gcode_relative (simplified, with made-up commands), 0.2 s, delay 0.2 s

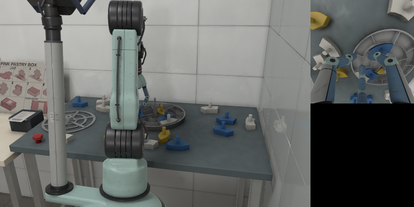R 351 84 106, 1 1 -100, 93 -38 0, 31, tips 0 -24 147, 20 12 147, -20 11 146. Base. Camera -802 -294 600, 90 23 -37, 23 -97 -2

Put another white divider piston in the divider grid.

G91 G1 X-41.2 Y-6.1 Z-6.3 A0.0 B0.0 C0.3 S31.0
